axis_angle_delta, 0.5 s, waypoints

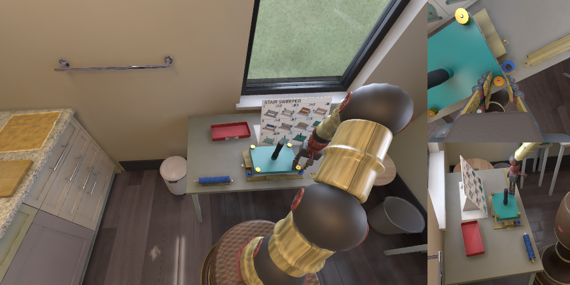R 389 -405 96, 0 0 -100, -61 -79 0, 33. Base. Camera 48 166 951, 58 -16 -80, -27 -96 0

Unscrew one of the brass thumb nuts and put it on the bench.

position: 0.0 0.0 0.0; rotation: 0.00 0.00 -1.00 63.1
